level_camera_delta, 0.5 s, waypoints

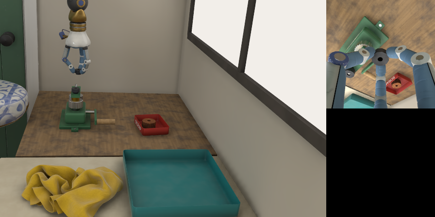R -289 412 1450, 2 100 1, 92 -2 39, 22, tips 0 -19 146, 16 10 146, -17 10 146. Base. Camera 586, 3 35 94, 100 -8 0

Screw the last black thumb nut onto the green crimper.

R505513440498422500485t500513494i485489492m516491492 B500500500
